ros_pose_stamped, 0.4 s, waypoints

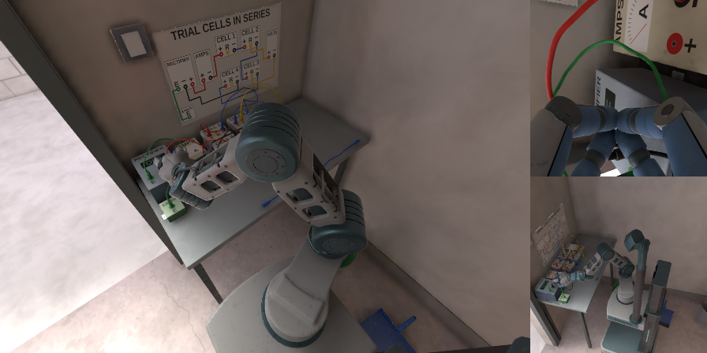R 619 82 137, 88 3 -48, -40 61 -68, 1, tips 0 -12 156, 9 0 155, 0 9 154, -15 0 157. Base. Head -34 50. Camera 4 120 696, 53 -36 -77, -56 -83 0
pose: {position: {x: 0.6188, y: 0.0819, z: 0.1366}, orientation: {x: -0.386, y: 0.770, z: -0.212, w: 0.462}}
gripper: {position: 0.0015}
thumb: {thumb_x: 0.0000, thumb_y: -0.0118, thumb_z: 0.1560}
index: {index_x: 0.0094, index_y: 0.0000, index_z: 0.1546}
middle: {middle_x: 0.0000, middle_y: 0.0087, middle_z: 0.1537}
ring: {ring_x: -0.0148, ring_y: 0.0000, ring_z: 0.1569}
base: {forward: 0.0000, left: 0.0000, turn_left: 0.000}
head: {pan: -0.592, tilt: 0.873}

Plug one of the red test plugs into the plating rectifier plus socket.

pose: {position: {x: 0.6185, y: 0.0816, z: 0.1315}, orientation: {x: -0.388, y: 0.769, z: -0.215, w: 0.460}}
gripper: {position: 0.0000}
thumb: {thumb_x: 0.0000, thumb_y: 0.0015, thumb_z: 0.1486}
index: {index_x: -0.0081, index_y: 0.0000, index_z: 0.1432}
middle: {middle_x: 0.0000, middle_y: -0.0061, middle_z: 0.1442}
ring: {ring_x: 0.0082, ring_y: 0.0000, ring_z: 0.1429}
